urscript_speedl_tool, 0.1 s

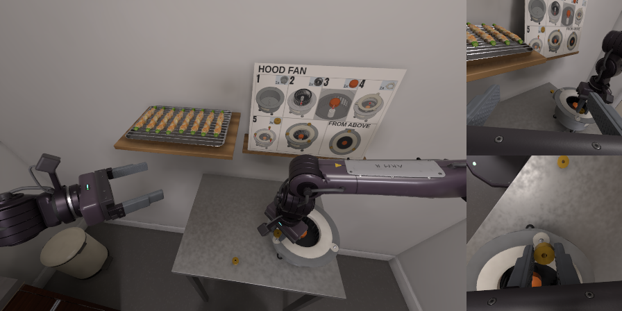R 143 581 243, -3 100 3, -62 -4 78, 24. L -193 329 258, 80 22 56, 60 -14 -79, 110. Base. Head 0 44. Camera 776, 0 70 72, 100 0 0

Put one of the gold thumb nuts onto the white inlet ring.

speedl(in_tool([-0.007, 0.001, -0.001, 0.06, 0.01, -0.05]), a=5) # right
rq_move(255) # right
speedl(in_tool([0.000, 0.000, 0.000, 0.00, 0.00, 0.00]), a=5) # left
rq_move(0) # left
set_base([0.000, 0.000, 0.00])
set_head([0.00, 0.00])
